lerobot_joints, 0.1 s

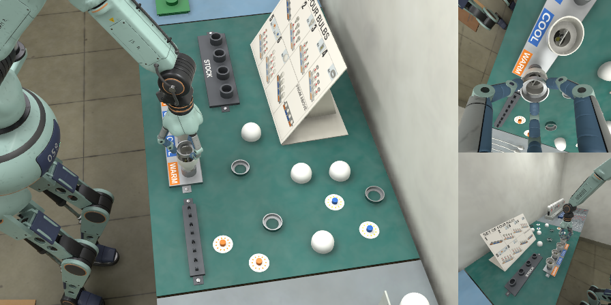R joints 1 26 112 0 35 -18, 439 -10 114, 0 0 -100, 96 29 -1, 44, tips 0 -30 146, 26 15 146, -25 14 146. Torso joints 274. Base. Camera 710 -908 1265, -11 61 -78, 99 15 -2
{"j1.pos": 1.1, "j2.pos": 25.9, "j3.pos": 111.8, "j4.pos": -0.1, "j5.pos": 34.6, "j6.pos": -18.1, "grip.pos": 31, "thumb_x.pos": 0.0, "thumb_y.pos": -29.9, "thumb_z.pos": 145.9, "index_x.pos": 26.3, "index_y.pos": 14.6, "index_z.pos": 145.9, "middle_x.pos": -25.5, "middle_y.pos": 14.5, "middle_z.pos": 146.0, "t1.pos": 274.2, "forward.pos": 0.0, "left.pos": 0.0, "turn_left.pos": 0.0}

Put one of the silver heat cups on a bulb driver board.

{"j1.pos": 1.1, "j2.pos": 26.8, "j3.pos": 111.5, "j4.pos": -0.1, "j5.pos": 34.0, "j6.pos": -18.1, "grip.pos": 20, "thumb_x.pos": 0.0, "thumb_y.pos": -23.1, "thumb_z.pos": 143.6, "index_x.pos": 15.6, "index_y.pos": 9.0, "index_z.pos": 141.9, "middle_x.pos": -14.6, "middle_y.pos": 8.8, "middle_z.pos": 141.7, "t1.pos": 274.2, "forward.pos": 0.0, "left.pos": 0.0, "turn_left.pos": 0.0}
